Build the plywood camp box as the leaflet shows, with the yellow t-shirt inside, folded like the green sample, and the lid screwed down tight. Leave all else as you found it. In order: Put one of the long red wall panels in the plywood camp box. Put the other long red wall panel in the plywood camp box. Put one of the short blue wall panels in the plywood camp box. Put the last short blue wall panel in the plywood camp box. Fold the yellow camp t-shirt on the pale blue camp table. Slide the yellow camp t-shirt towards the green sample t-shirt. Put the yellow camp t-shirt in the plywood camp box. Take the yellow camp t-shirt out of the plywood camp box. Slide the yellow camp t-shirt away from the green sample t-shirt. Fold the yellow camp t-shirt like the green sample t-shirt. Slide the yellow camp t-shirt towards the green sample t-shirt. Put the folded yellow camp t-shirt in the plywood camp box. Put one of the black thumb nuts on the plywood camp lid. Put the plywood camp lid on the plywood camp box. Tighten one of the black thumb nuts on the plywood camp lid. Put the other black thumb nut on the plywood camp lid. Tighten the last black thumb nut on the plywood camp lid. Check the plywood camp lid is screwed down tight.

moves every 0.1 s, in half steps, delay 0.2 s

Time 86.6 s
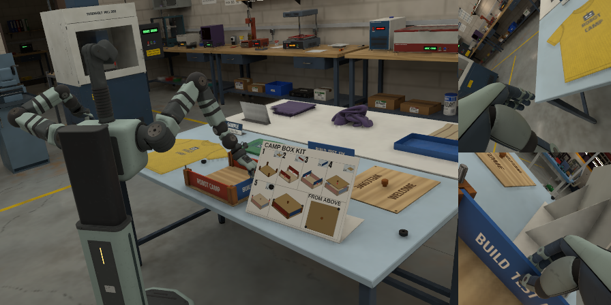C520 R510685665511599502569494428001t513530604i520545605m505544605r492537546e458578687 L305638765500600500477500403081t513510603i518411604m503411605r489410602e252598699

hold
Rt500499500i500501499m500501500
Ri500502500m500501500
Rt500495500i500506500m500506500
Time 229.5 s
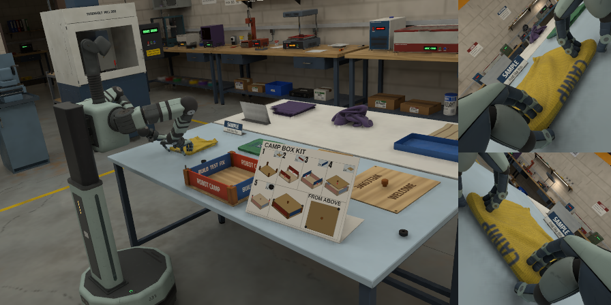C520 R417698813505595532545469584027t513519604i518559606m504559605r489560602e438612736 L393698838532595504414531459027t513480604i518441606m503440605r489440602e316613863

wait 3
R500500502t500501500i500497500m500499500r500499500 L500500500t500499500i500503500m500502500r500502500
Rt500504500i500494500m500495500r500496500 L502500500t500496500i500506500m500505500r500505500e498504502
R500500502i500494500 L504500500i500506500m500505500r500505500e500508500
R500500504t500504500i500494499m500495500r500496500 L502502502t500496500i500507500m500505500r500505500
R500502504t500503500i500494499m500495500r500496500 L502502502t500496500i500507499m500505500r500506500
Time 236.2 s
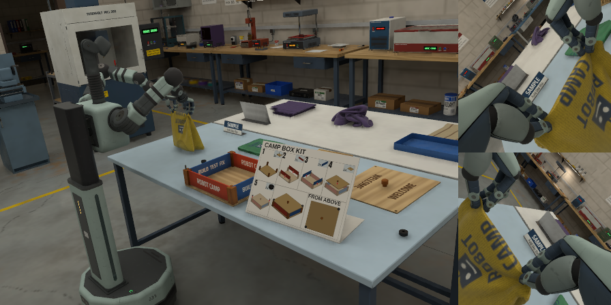C520 R426642825497598517545486588000t513532605i517542606m502539605r489539602e426575729 L403642848517598496410514459002t515470605i519456606m504456606r490462603e307575850

R480448500 L482448504500502500500
R470456500500506500500 L475456507500506500500
R462462501500510500500 L471464508500510500500e465506508
R452470504500512498500 L465470508498514500500
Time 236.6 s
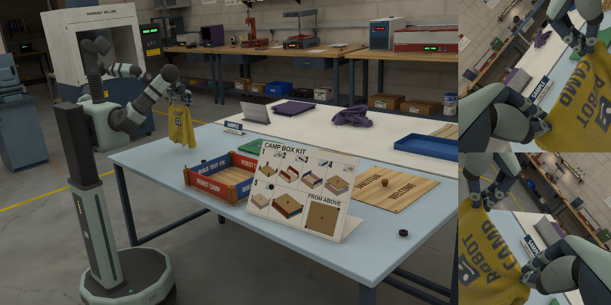C520 R424630825497598518545486588000t513532605i517542606m502539605r489539602e422571728 L401630849517598496410514459001t515470605i519456606m504456606r490462603e302571848

R448476504500514498500 L463476510498514500500
R446480502500514500500 L463480510500514500500
R448484500500514500500 L461482509500514500500
R448484500500514500500 L461484509500514500500
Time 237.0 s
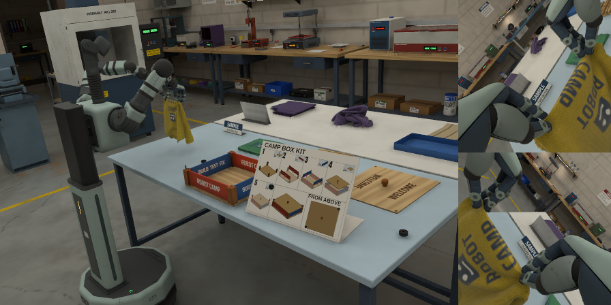C520 R414623826499598518553486584000t513532605i517542606m502539605r489539602e415564731 L394624851517598494407514467001t515470605i519456606m504456606r490462602e293572849

R446482500500514500500 L461482509500514500500
R446482500500514500500 L461482509500514500500
R448482500500514500500 L461482509500514500500
R448482500500514500500 L463482508500514500500t500476490
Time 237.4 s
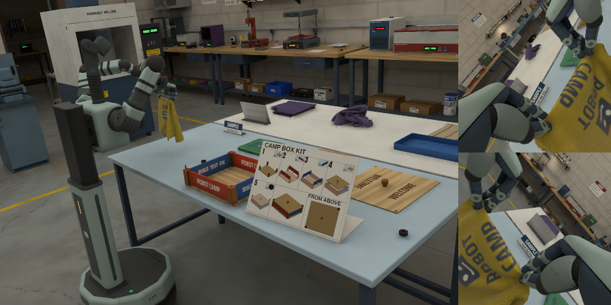C520 R403620827501598517562486577000t513532605i517542606m502539605r489539602e405559736 L386620854516598492404514477001t515470605i519456606m504457606r490462602e284575850

R448482500500512500500 L463482508500514500500
R450484500500512500500 L463482508500514500500
R448484500500514500500 L463482508500514500500
R448482500500514500500 L463482508502514502500
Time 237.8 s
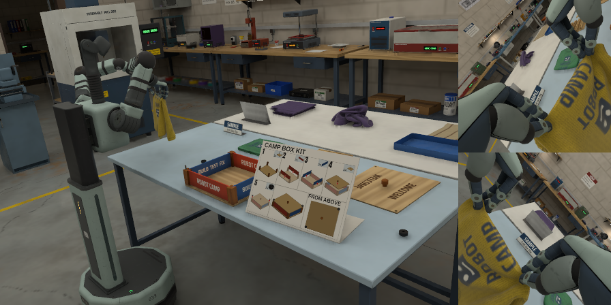C520 R392616827502599517569486571000t513532605i517542606m502539605r489539602e394555741 L377617856516598491402514488001t515470605i519456606m504457606r490462602e277577851

R448482500500514500500 L463482508502512502500
R448482500502514500500e451500524 L463482508500512500500
R450484500500514500500e450502522 L463484508500514500500
R460488499500510500500 L470486506500512500500
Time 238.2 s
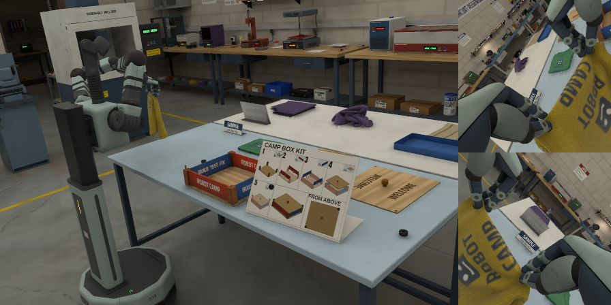C520 R380613828504599517576486563000t513532605i517542606m502539605r489539602e382553745 L369613859514598490401514498001t515470605i519456606m504457605r490462602e271579850

R472490499500508500500 L480488502500508500500e495510505
R486494498 L490492499
hold
hold
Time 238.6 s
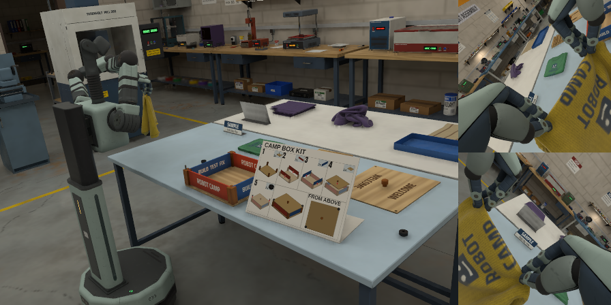C520 R371610829506598517581486557000t513532605i517542606m502539605r489539602e373553748 L362610861514598488401515506001t516470605i519456606m504457605r490462602e268581850

hold
R500498496
R499498494 L500498496
hold
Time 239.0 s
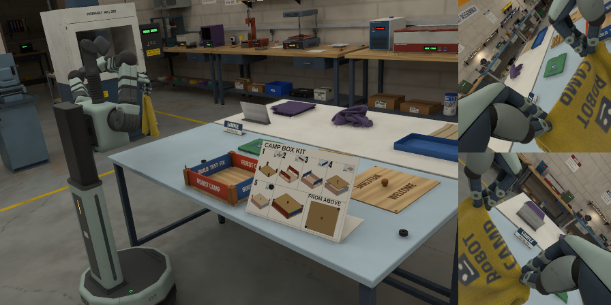C520 R371610829506598516582486556000t513532605i517542606m502539605r489539602e372553749 L362610861514598488401514506001t516470605i519456606m504457605r490462602e268582850

R501498494
hold
hold
L500498496
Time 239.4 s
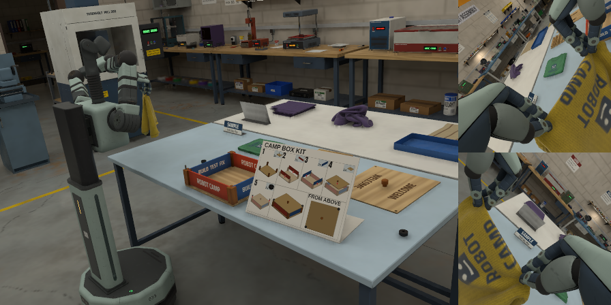C520 R371610829506598516581486556000t513532605i517542606m502539605r489539602e372553748 L362610861514598488401514506001t516470605i519456606m504457605r490462602e268581850

hold
hold
hold
hold
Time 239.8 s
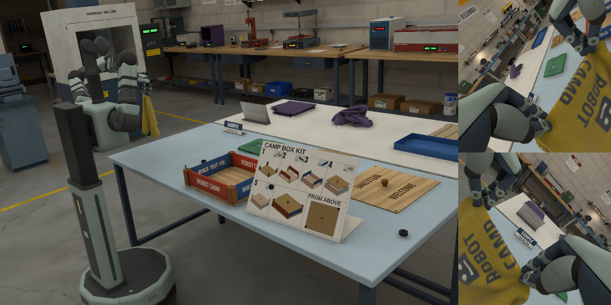C520 R371610829506598516581486556000t513532605i517542606m502539605r489539602e372553748 L362610861514598488401514506001t516470605i519456606m504457605r490462602e268581850

hold
hold
hold
hold
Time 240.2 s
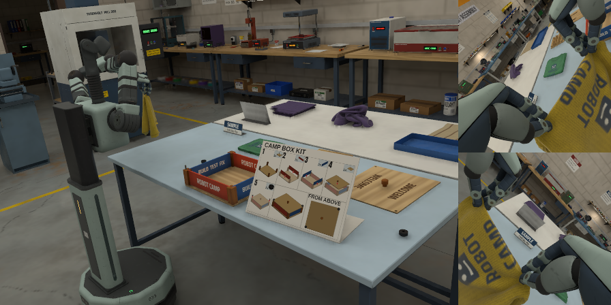C520 R371610829506598516581486556000t513532605i517542606m502539605r489539602e372553748 L362610861514598488401514506001t516470605i519456606m504457605r490462602e268581850

B500500498
B501498492
B503496483
B505495474
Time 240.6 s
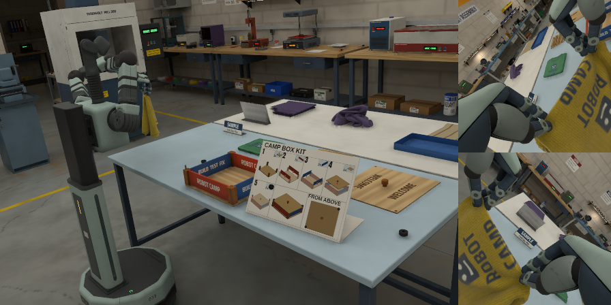C520 R371610829506598516582486556000t513532605i517542606m502539605r489539602e372553748 L362610861514598488401514506001t516470605i519456606m504457605r490462602e268581850

B506493466
B508491457
B509490450
B510488442
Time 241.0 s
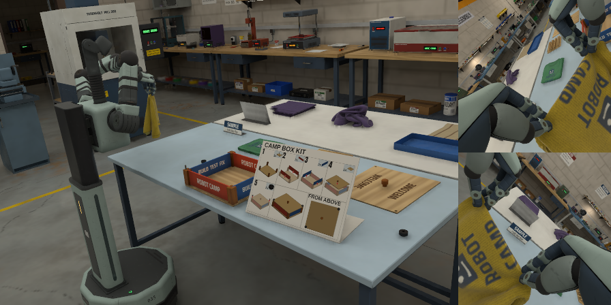C520 R380610824507598516585486550000t513532605i517542606m502539605r489539602e376553744 L374610857513598487402514514001t516470605i519456606m504457605r490462602e279581853

B511487436
B511486432
B512485428
B513483423
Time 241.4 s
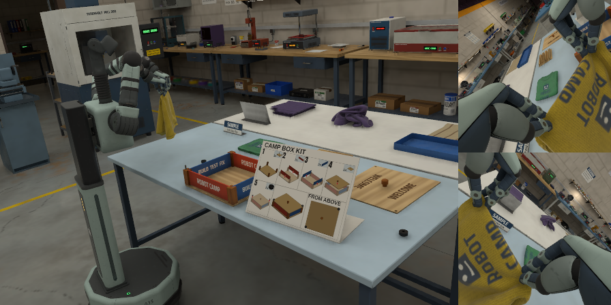C520 R400610812509599514593486535000t513532605i517543606m502539605r489539602e382553733 L399610845510598485406514530001t516470605i519456606m504457605r490462602e305581857

B514483419
B513483419
B513483419
B513483419
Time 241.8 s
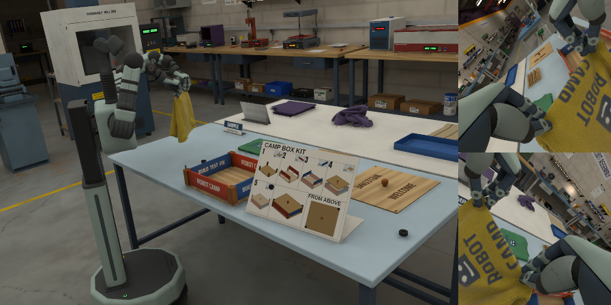C520 R423610789513598512598486513000t513533605i517543606m502539605r489539602e387553717 L429610822507598483415514551000t516470605i519456606m504457605r490462602e341581856

B514483419
L498498496 B513483421
B513484424
B512486430
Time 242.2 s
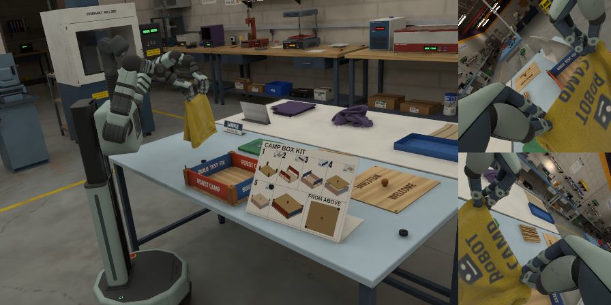C520 R440610761515598509598486488000t513533605i517543606m502539605r489539602e388553699 L455610791502598482430514570000t516469605i519456606m504457605r490462602e377581845

B511487435
B510487440
B509489447
B508491454
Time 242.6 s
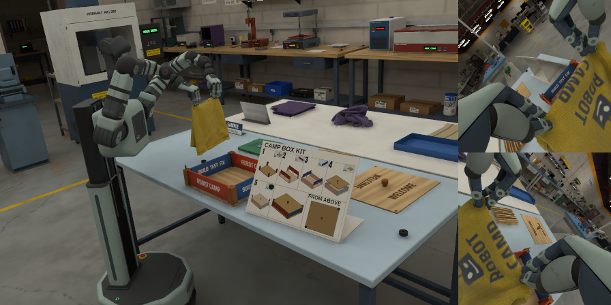C520 R450610732516599505593486467000t513533605i517543606m502539605r489539602e386553684 L471610758498598482447514583000t517469605i519456606m504457605r490462602e406581829

B507492462
B505494470
B504496479
B502498488
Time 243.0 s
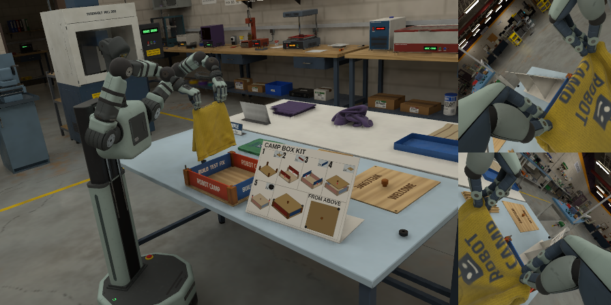C520 R453610713517598503588486454000t513533605i518543606m502539605r489539602e382553674 L477610736496598483459514590000t517469605i519456606m504457605r490462602e423581814

hold
hold
hold
hold
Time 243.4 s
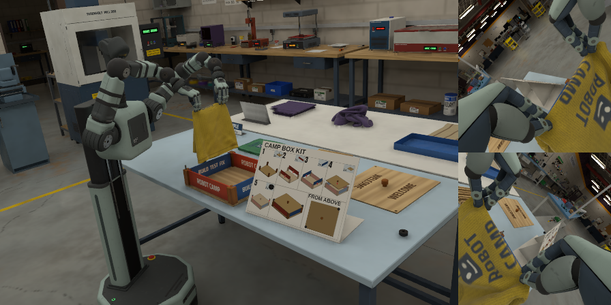C520 R453610707517598502586486451000t513533605i518543606m502539605r489539602e381553671 L478610729495598483463514592000t517469605i519456606m504457605r490462602e428582810

hold
hold
hold
hold
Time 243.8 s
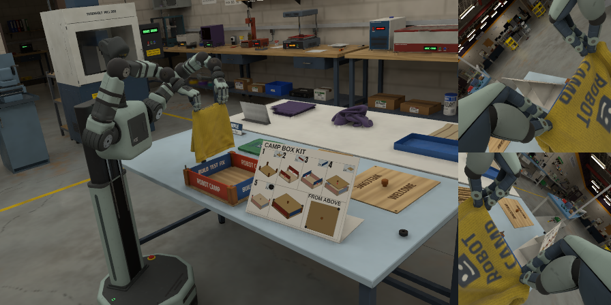C520 R453610707517598502586486451000t513533605i518543606m502539605r489539602e381553671 L478610729495598483463514592000t517469605i519456606m504457605r490462602e428581810

hold
hold
hold
hold
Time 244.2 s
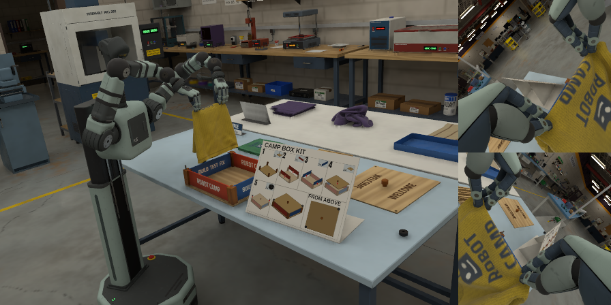C520 R453610707517598502586486451000t513533605i518543606m502539605r489539602e381553671 L478610729495598483463514592000t517469605i519456606m504457605r490462602e428581810

hold
hold
hold
hold
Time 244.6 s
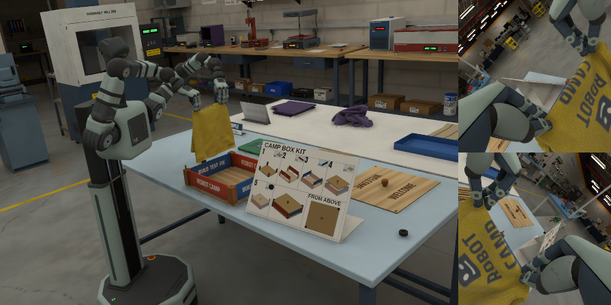C520 R453610707517598502586486451000t513533605i518543606m502539605r489539602e381553671 L478610729495598483463514592000t517469605i519456606m504457605r490462602e428581810

hold
hold
hold
hold
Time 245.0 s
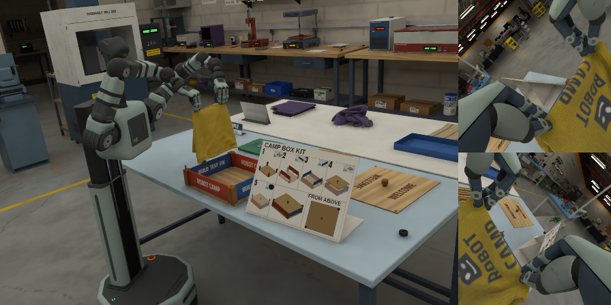C520 R453610707517598502586486451000t513533605i518543606m502539605r489539602e381553671 L478610729495598483463514592000t517469605i519456606m504457605r490462602e428581810

hold
R489500505502500502500 L489500505504500502500
R482502516503500506500e491498511 L482500514506500503500
R471502526505498509500e482496520 L471500526510502503500e497506506
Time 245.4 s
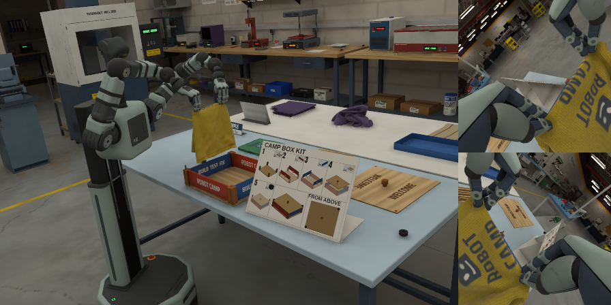C520 R453610707517598502586486451000t513533605i518543606m502539605r489539602e381553671 L478610729495598483463514592000t517469605i519456606m504457605r490462602e428581810

R466502534507498511500e486498518 L464502535513502505500e499510508
R462502537508500513500 L462502537515502506500e497506506
R464504537508500515500 L464502535517502506500e493498505
R464504537508498515500 L464502535517502504500
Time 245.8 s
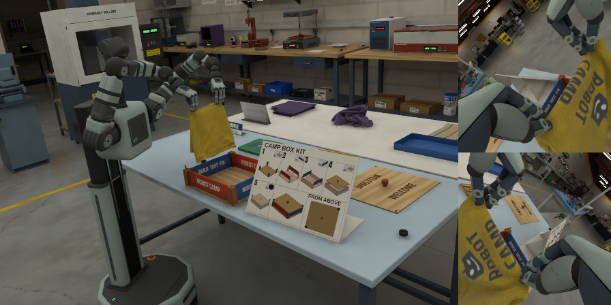C520 R448611713511599506587493451000t513533605i518543606m502539605r489539602e378552674 L473611735492599490463507593000t517469605i519456606m504457605r490462602e427583811

R464504535510498513500 L462504535515504504500
R462508535510498513500 L462508535517504506500
R464516535508498515500 L464514533517502506500
R473528527505500511500 L471526526511500505500
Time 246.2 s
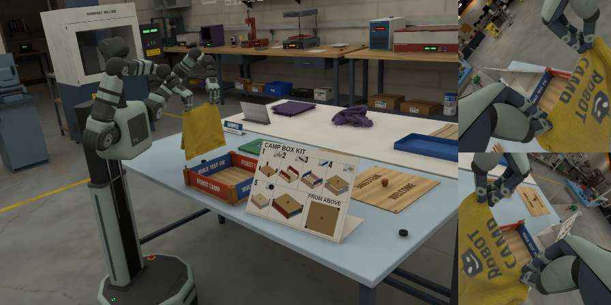C520 R440612721500599512587505452000t513533605i518543606m502539605r489539602e378553677 L465612743489599501465495594000t517469605i519456606m504457605r490462602e424582813

R482540518 L482538518504500503500
R491546507 L493546507
R500546496 L500548496
R510540481500498498500 L510542481500500498500
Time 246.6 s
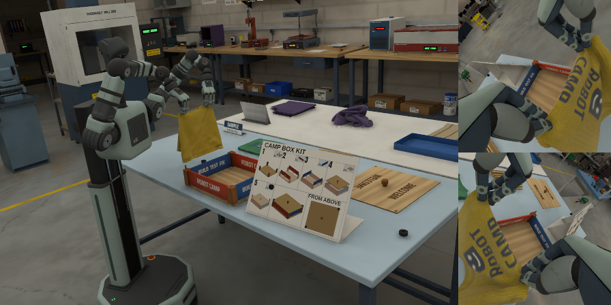C520 R434618728493599516587514452000t513533605i518543606m502539605r489539602e380554679 L460618750485599509466486593000t516469605i519456606m504457605r490462602e422585816

R520532467500500496500 L520532469498500498500
R526524461500500496500 L528524462496500498500
R529520460498500496500 L530518462496500497500
R530518462497500494500 L530516462496498497500
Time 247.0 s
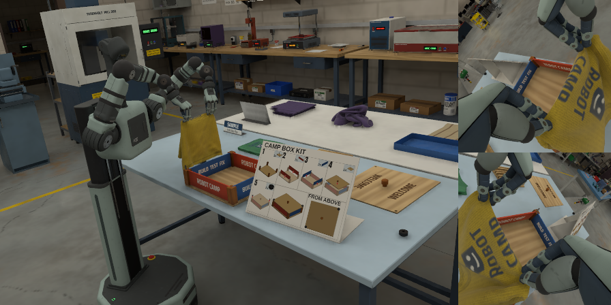C520 R437627725494599515587513453000t513533605i518543606m502539605r489539602e385556676 L462627747486599508466487593000t516469605i519456606m504457605r490462602e425588816

R528516462 L528518462496500498500
R528516462498500496500 L530518462496500498500
R529518460 L530518462
R530518462 L530518462496500498500
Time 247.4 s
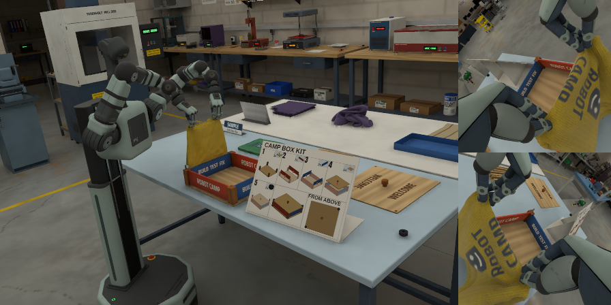C520 R444631717497599514588509453000t513533605i518543606m502539605r489539602e389557671 L469631738487599505466490593000t517469605i519456606m504457605r490462602e429586812

R530518462500502496500 L528518462
R530518462498502496500 L528518462498500498500
R526518463 L528518462498498496500
R520514469500500498500 L522514469
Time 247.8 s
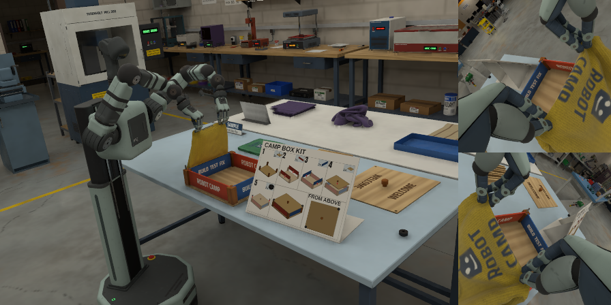C520 R451636708499599513587507452000t513533605i518543606m502539605r489539602e392559667 L476636730487599503466493594000t517469605i519456606m504457605r490462602e435585806

R515510476500500496500 L515510478498500498500
hold
hold
R496498500 L496496500
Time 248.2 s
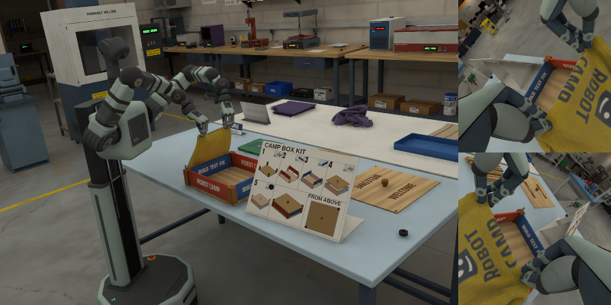C520 R457639702501599512587505452000t513533605i518543606m502539605r489539602e395561663 L482639723488599502465494594000t517469605i519456606m504457605r490462602e439584800

hold
hold
hold
R500500498
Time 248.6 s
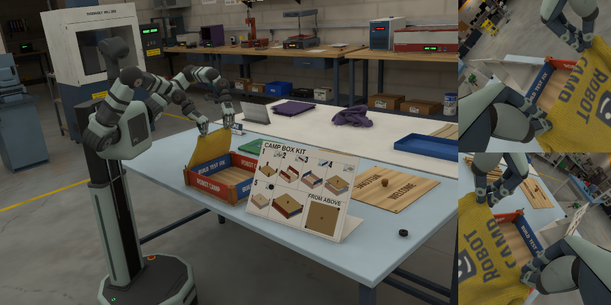C520 R457639702501599512587505452000t513533605i518543606m502539605r489539602e395561663 L482639723489599501465495594000t517469605i519456606m504457605r490462602e439584800

L498498498
R498498498
hold
hold
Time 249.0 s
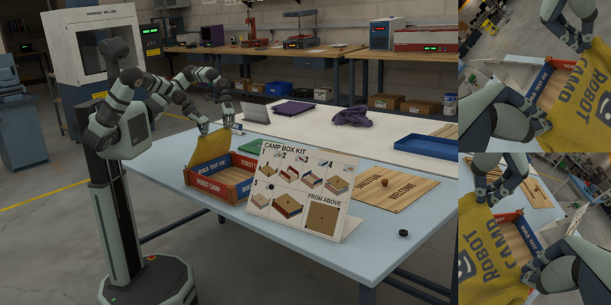C520 R457639701501599512587505452000t513533605i518543606m502539605r489539602e395561663 L482639723489599501465495594000t517469605i519456606m504457605r490462602e439584800

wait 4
R501504492e511508495 L503502492
R508508485 L508508485
R517512476 L517514476
R521516471 L523516471
